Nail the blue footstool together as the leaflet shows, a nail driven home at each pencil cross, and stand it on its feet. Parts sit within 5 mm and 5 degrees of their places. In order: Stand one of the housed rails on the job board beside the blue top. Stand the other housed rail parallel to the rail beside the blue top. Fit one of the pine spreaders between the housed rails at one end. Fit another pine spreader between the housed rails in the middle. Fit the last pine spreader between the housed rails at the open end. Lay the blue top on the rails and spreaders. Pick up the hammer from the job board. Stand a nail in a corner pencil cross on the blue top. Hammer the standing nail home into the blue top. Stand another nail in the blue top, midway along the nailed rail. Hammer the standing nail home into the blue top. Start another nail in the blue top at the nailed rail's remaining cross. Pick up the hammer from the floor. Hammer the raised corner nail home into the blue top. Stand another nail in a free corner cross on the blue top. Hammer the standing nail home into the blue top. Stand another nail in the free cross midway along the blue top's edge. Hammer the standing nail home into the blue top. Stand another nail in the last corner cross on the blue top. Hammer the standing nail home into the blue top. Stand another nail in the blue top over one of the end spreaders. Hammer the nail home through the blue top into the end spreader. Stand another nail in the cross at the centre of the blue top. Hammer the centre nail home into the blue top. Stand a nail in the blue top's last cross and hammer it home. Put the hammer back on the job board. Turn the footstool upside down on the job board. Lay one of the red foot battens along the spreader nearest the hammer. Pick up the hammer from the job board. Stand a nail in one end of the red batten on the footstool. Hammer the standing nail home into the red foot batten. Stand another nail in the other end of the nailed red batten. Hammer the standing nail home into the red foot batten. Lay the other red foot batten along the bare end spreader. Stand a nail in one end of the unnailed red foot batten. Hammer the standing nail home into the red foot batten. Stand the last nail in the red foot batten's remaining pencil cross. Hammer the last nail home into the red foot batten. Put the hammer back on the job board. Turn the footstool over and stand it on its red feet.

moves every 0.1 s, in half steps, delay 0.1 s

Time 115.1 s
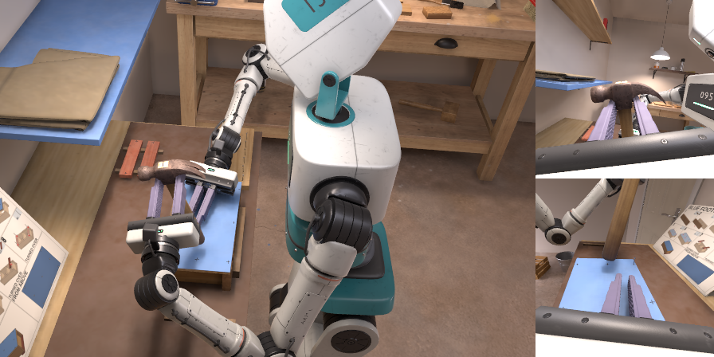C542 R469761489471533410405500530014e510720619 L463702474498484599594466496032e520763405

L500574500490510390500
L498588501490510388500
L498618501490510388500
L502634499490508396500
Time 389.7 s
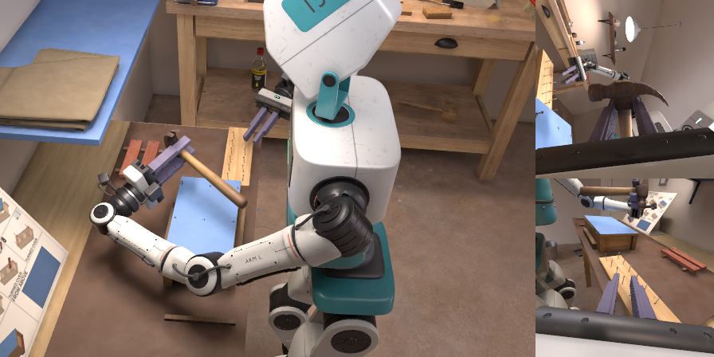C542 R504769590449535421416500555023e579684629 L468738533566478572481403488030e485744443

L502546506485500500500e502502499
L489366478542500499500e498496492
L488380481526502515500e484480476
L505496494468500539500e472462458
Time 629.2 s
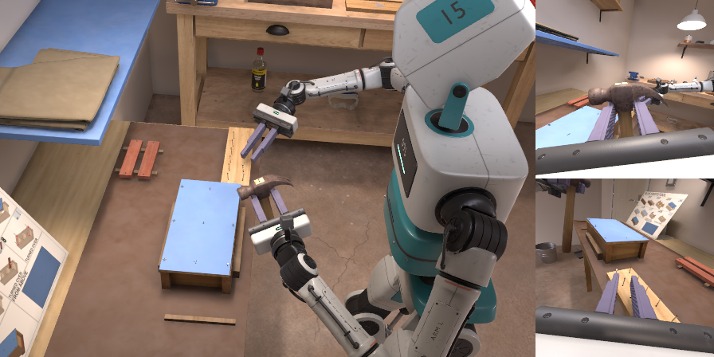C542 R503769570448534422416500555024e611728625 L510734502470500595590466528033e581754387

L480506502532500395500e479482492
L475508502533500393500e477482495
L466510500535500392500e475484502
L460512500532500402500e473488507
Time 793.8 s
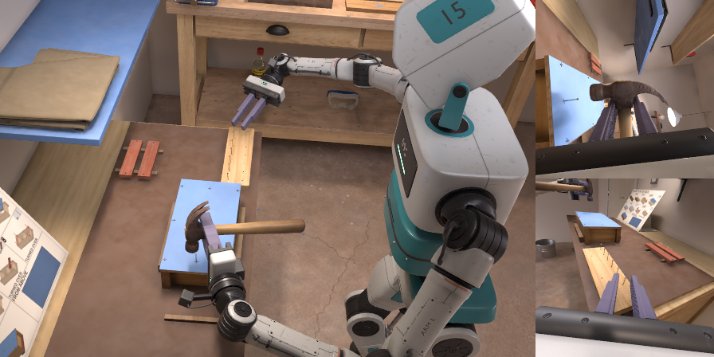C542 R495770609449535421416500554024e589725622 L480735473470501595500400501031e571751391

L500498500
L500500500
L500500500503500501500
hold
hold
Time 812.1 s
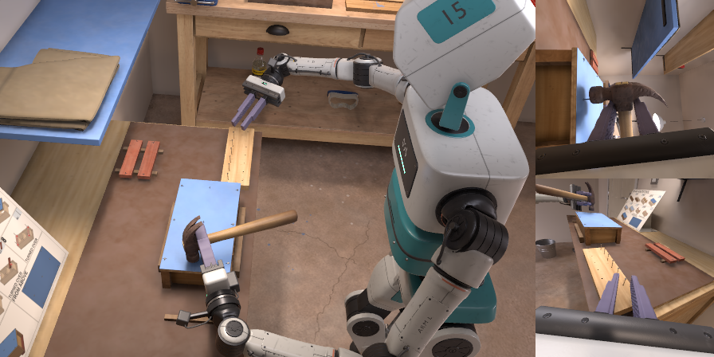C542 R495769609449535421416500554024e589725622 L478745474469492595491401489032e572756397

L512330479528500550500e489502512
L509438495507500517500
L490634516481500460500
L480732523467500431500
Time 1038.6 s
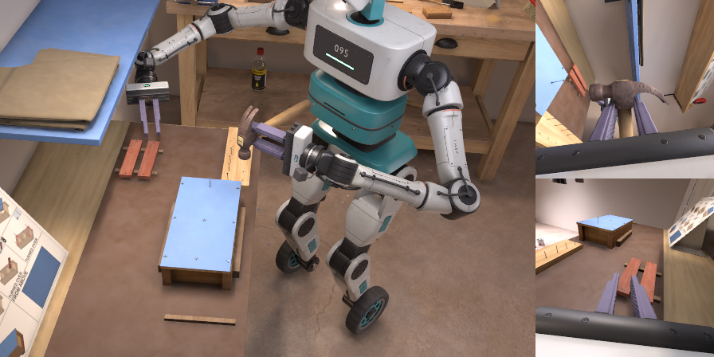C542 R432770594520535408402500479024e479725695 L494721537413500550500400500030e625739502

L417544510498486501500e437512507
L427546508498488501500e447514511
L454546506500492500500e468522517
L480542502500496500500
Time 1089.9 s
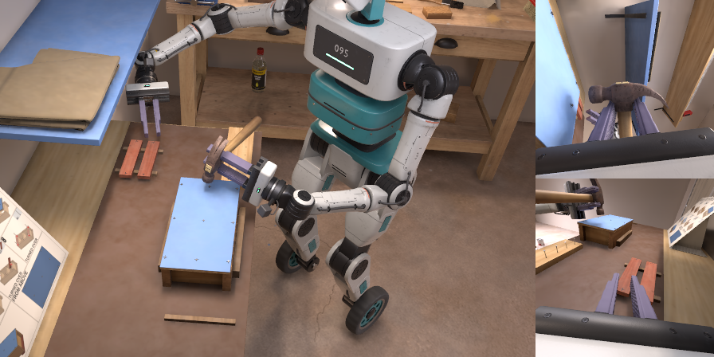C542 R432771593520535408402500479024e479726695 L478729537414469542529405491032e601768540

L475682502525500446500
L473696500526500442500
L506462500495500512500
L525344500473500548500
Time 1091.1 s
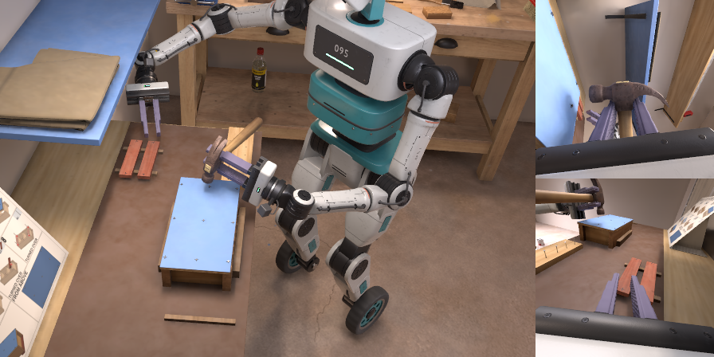C542 R432771593520535408402500479024e479726695 L478729537414470542529405491031e601768540

L477682501525500446500
L473696500526500443500
L504462501496500514500
L525342500475500552500e478496503
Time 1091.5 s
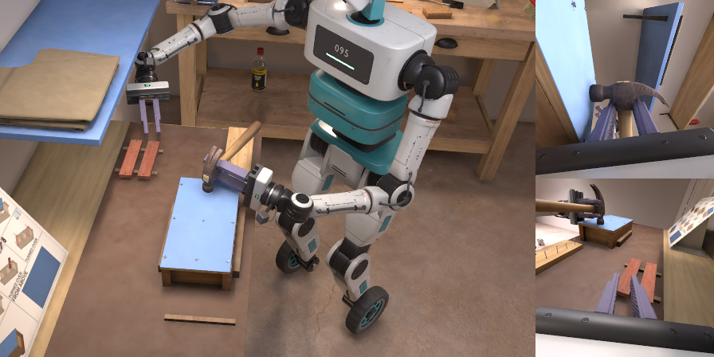C542 R433769594520535408402499479024e479725695 L475748537409485539508402482031e604769541

L520340496484500547500
L505494503500500500500
L477682501525500446500
L473696500526500442500
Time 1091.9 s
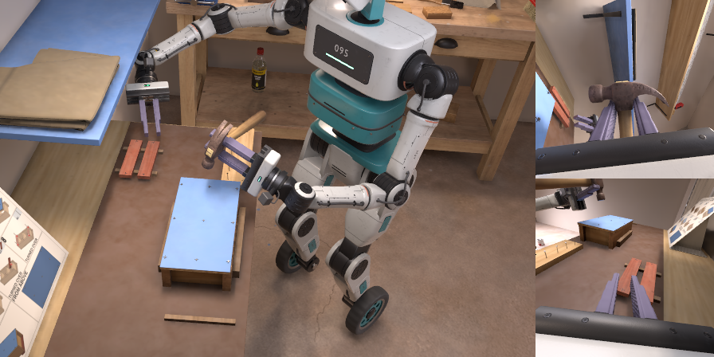C542 R432770594520535408402500479024e479725695 L477736537412475541521403487031e604768540

L504460499495500512500
L524356503469500535500
L519388507471500507500
L511510515478500457500
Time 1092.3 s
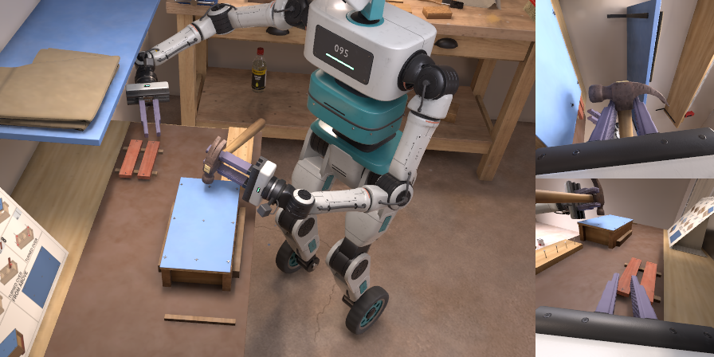C542 R432771593520535408402500479024e479726695 L478731537412478542521403493030e605766535

L506540505490498463500e531468431
Le510486472
hold
L501494502500500500500
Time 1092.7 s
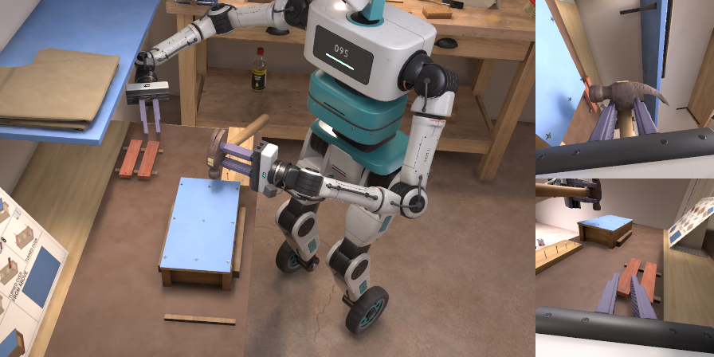C542 R432770594520535408402500479024e479726696 L478738539409500542500400500030e609762526

hold
hold
L500456500504502532500
L502424499508502558500
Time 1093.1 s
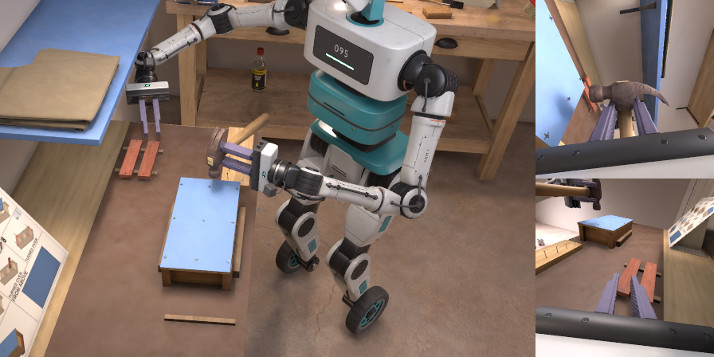C542 R432770594520535408402500479024e479726696 L479736539409498542502400500030e608764529

L502444499508500544500
L498504501507498508500
L480642502520500456500
L471732503530500428500
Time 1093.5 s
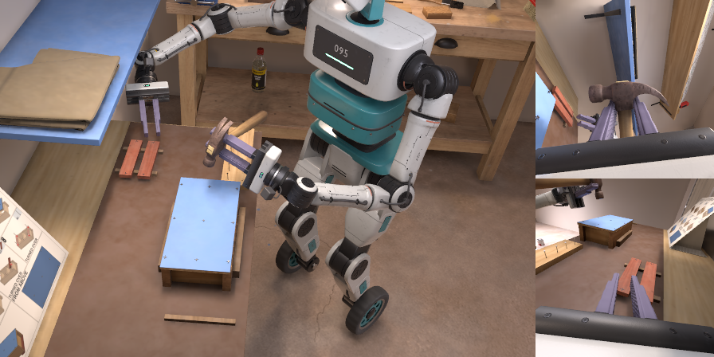C542 R432770594520535408402500479024e479726696 L478732539412477541522403493031e606767536

L496550499504500486500
L521358500476498543500
L521330493479500553500
L511440503492500515500
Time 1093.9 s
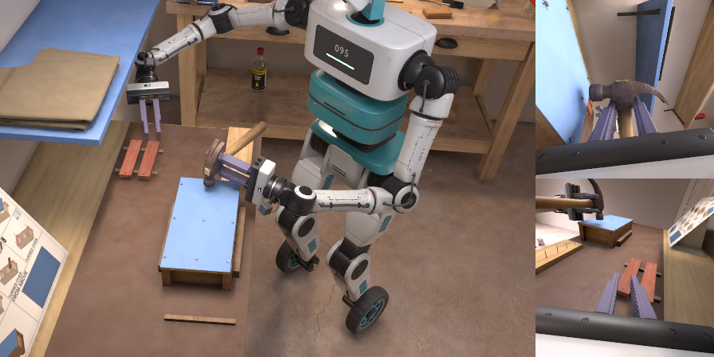C542 R432771593520535408402500479024e479726695 L478731538412476541524403494030e604767537

L484632503517500461500
L470730503531500431500
L496548499507500487500
L523358499477500545500e486496502
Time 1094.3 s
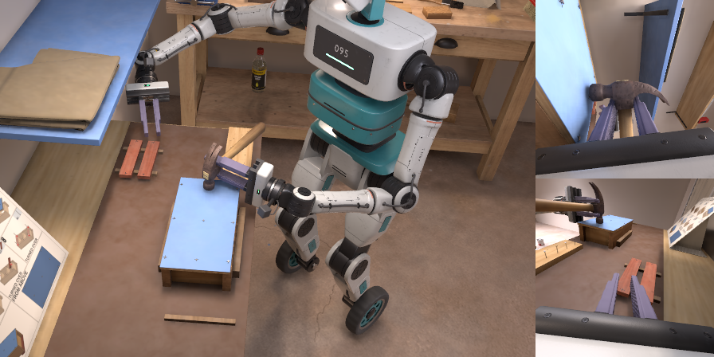C542 R433769594520535408402500479024e479725696 L475749539409490540504401484031e607768537

L521330493481500552500
L511438501492500515500
L484632503517500461500
L470728503529500432500
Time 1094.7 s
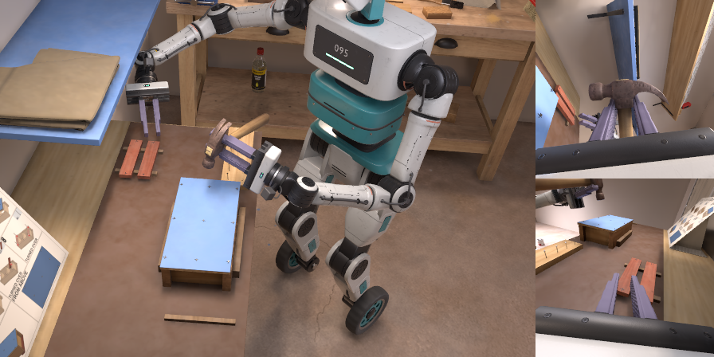C542 R432770594520535408402500479024e479725695 L478732539412478541521403493030e606767537

L496546499507500487500
L522358497477498545500
L521330493480500555500
L509438503491500518500
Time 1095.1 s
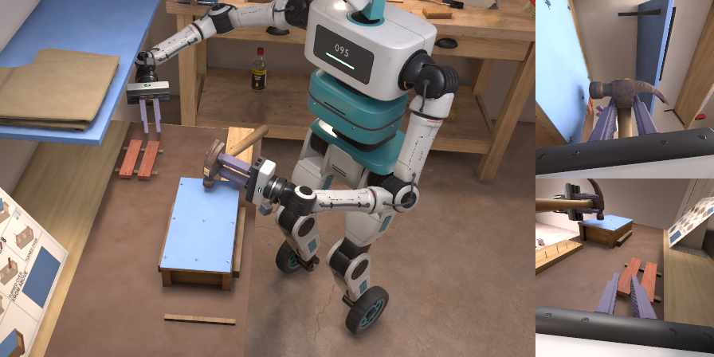C542 R432771593520535408402500479024e479726695 L478731538412476541524403493030e604767538

L484630503517500461500e524502490
L471728501530500430500
L496548499506500486500
L522358497477498545500
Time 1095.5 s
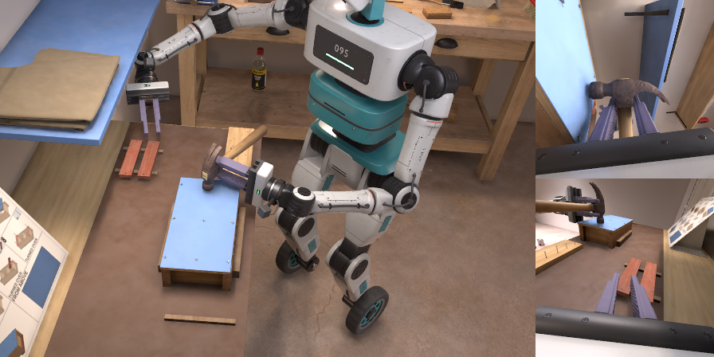C542 R433769594520535408402500479024e479725695 L475749539409491540503401484031e607767536

L521330493480500555500
L511438503493500517500
L484630503517500461500
L469728501530500430500e527498485
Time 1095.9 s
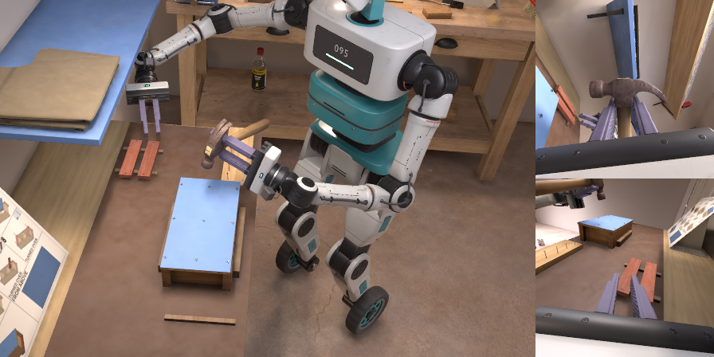C542 R432770594520535408402500479024e479726695 L478733539412478541521403493030e606768537

L496546499507500487500e509498495
L524364497475500541500e491498499
L522366497476502522500
L511478503480500471500
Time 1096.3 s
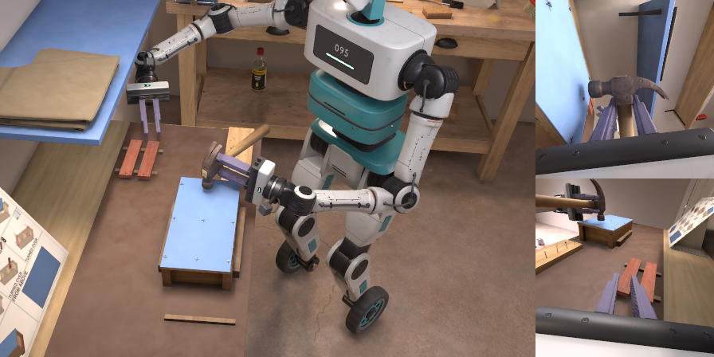C542 R432771593520535408402500479024e479726695 L478733538411480542519402494029e607766532

L506534500492498467500
L501512497498498488500
hold
hold
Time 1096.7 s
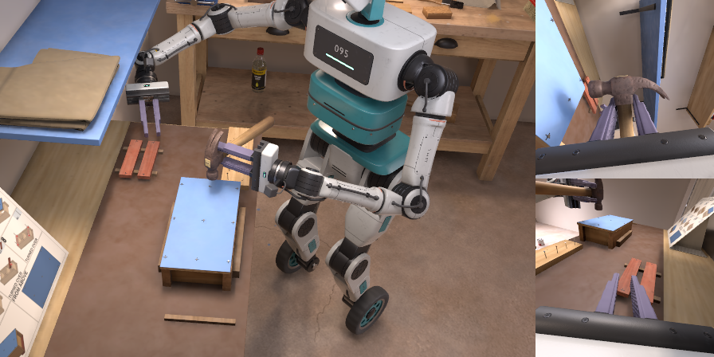C542 R432770594520535408402500479024e479726696 L478737539409500541500400500029e610762525

hold
hold
L521460500456500520500
L539426498412500540500
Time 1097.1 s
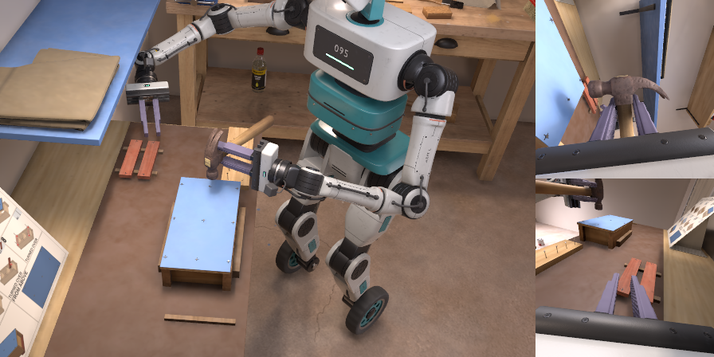C542 R432770594520535408402500479024e479726696 L480734539409500541506401513029e611761524

L539424498397500547500
L529444499397502547500
L521456500397500547500
L519462500405500543500
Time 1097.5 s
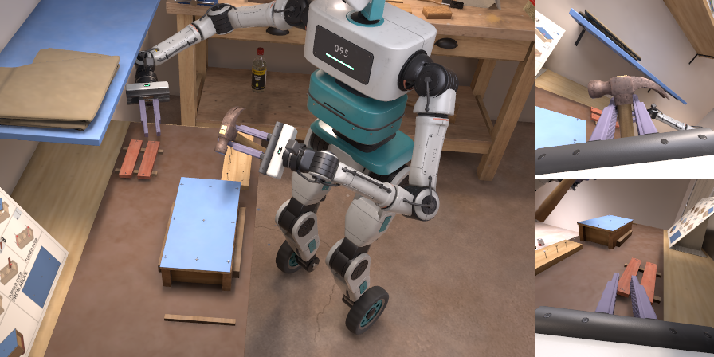C542 R432770594520535408402500479024e479726695 L487721538409500542535446577029e614757517

L513476500441500527500
L504490499480500509511
hold
hold
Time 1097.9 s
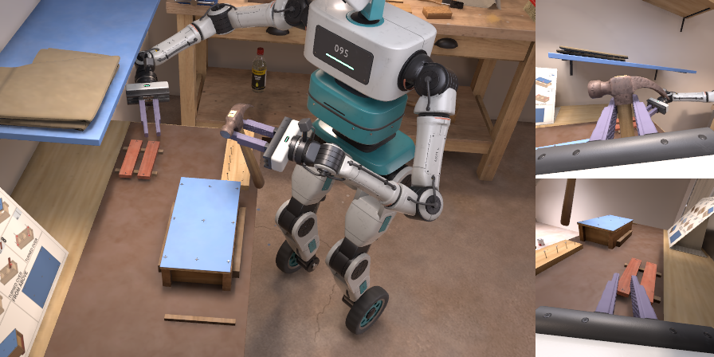C542 R432770594520535408402500479024e479726695 L489718538409501542540473588041e615755515

hold
L500498500501500502460
hold
hold
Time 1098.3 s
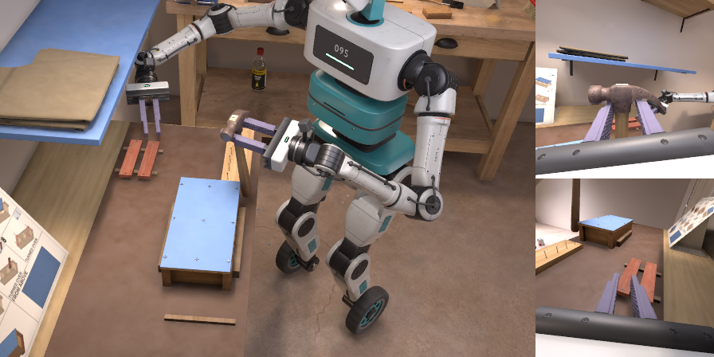C542 R432770594520535408402500479024e479726695 L489718538409500542540473587041e615756516

hold
hold
hold
L500500500507500496500
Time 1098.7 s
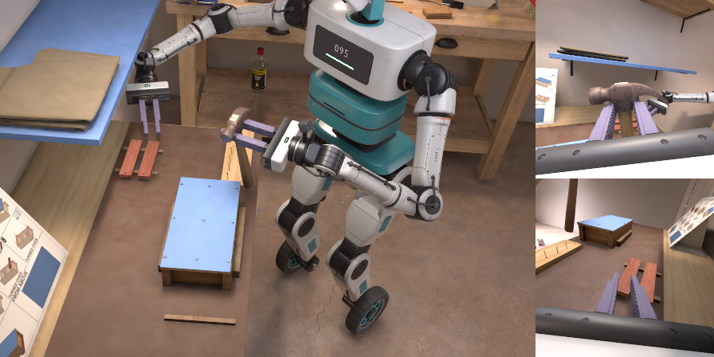C542 R432770594520535408402500479024e479726695 L488718538409500542540473588032e615756516

L492512501544500480500
L484528503583500463500
L480538502599500456500
L475544502601500453500
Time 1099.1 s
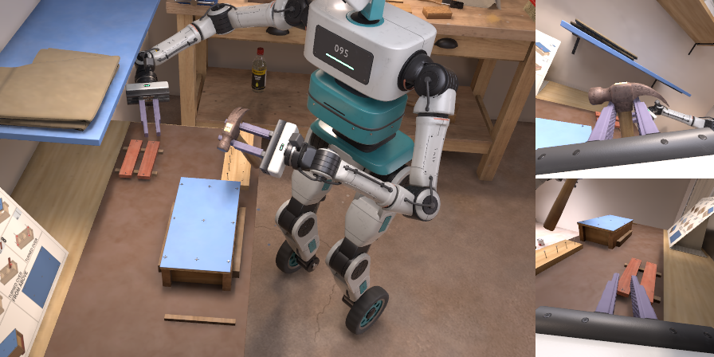C542 R432770594520535408402500479024e479726695 L485724538409500541528425560032e614758519

L467562502603500453500
L461572502595500457500
L473548502559500473500
L492514501
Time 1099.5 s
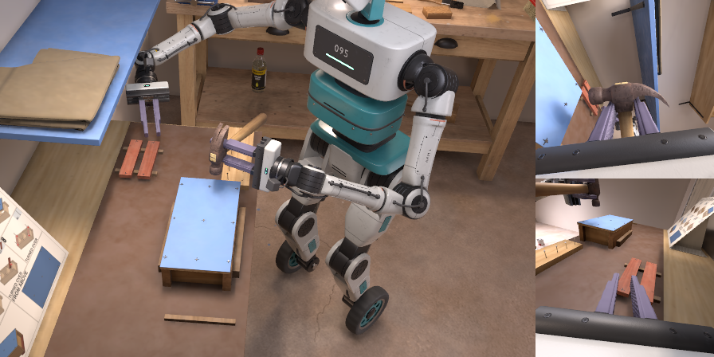C542 R432770594520535408402500479024e479726696 L478737539409500542501400501032e609762525

L502496499502500499500
hold
hold
L498460501498500528500
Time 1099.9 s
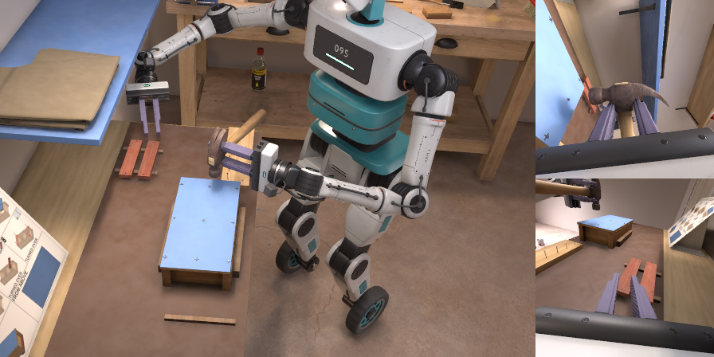C542 R432770594520535408402500479024e479726695 L479737539409500542500400500032e609762525

L498428501497502551500
L499446498498500539500
L497504499502498506500
L482644502520500456500
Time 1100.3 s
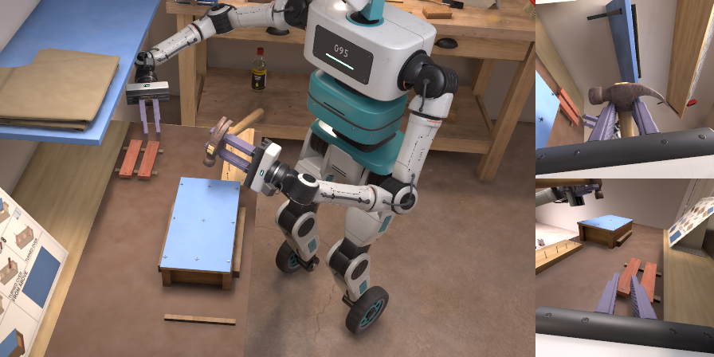C542 R432770594520535408402500479024e479726695 L478729538412479542523403501032e605766534

L472734505530500428500
L496550499506500486500
L524358497477500545500
L523330493479500553500e485500505
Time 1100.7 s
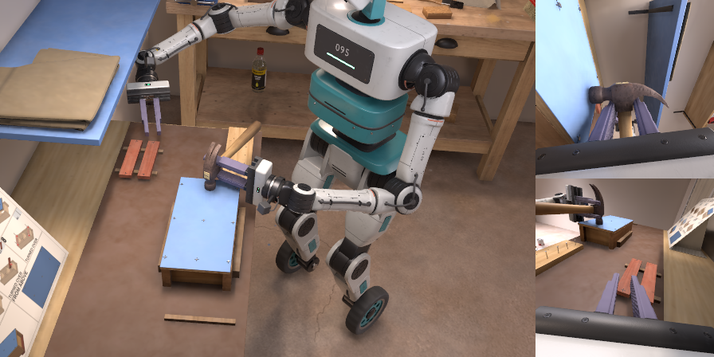C542 R432771593520535408402500479024e479726696 L477738538410485542515401497032e606767534

L509438503492500515500e495494491
L484634503517500461500e519500494
L469732501531500431500
L496548499507500487500
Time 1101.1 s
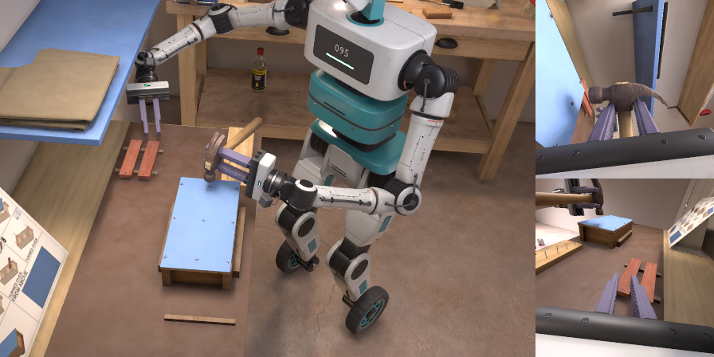C542 R432770594520535408402500479024e479725695 L475749539409494541502401489033e607766533

L525358498477498545500
L522330495479500553500
L511436503492500515500
L484632503516500459500
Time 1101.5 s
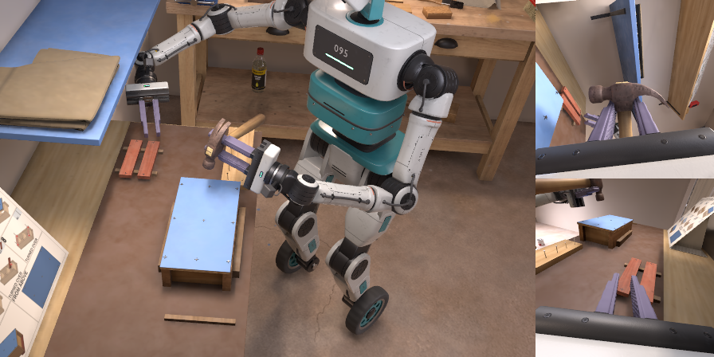C542 R432770594520535408402500479024e479726695 L478729539411481542522402501032e606766533

L471730503530500430500e519498488
L496546499507500487500e506500498
L524364497476500543500e496500499
L522368497481500527500e505486469
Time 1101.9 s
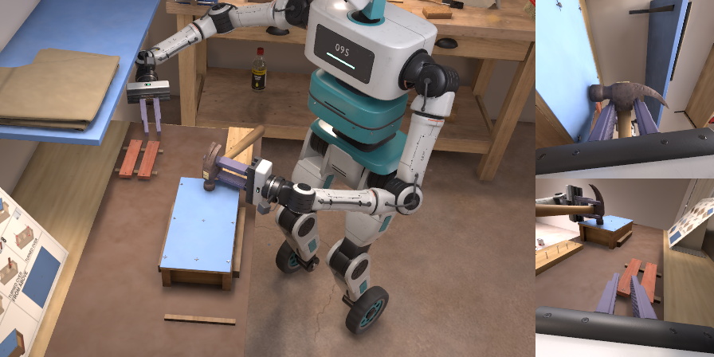C542 R432771593520535408402500479024e479726695 L477739538410486541514401497032e607766533

L513478507492500475500e522462432
L507534502499498469500e522474455
Le506490486
hold
